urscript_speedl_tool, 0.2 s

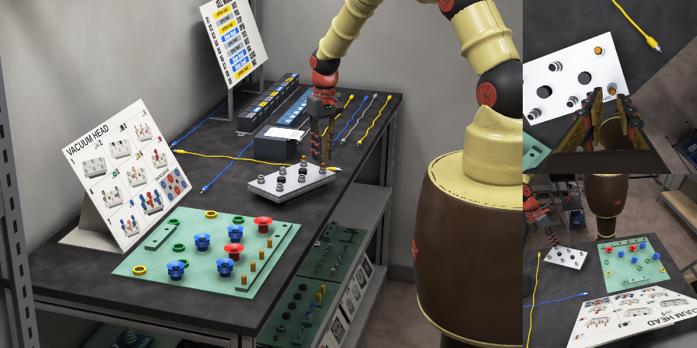R 171 895 2211, 0 100 1, 89 0 46, 23. Camera 1006, 0 40 92, 100 1 0

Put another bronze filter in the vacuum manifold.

speedl(in_tool([-0.119, -0.138, -0.047, 0.00, 0.01, -0.04]), a=5)
rq_move(205)
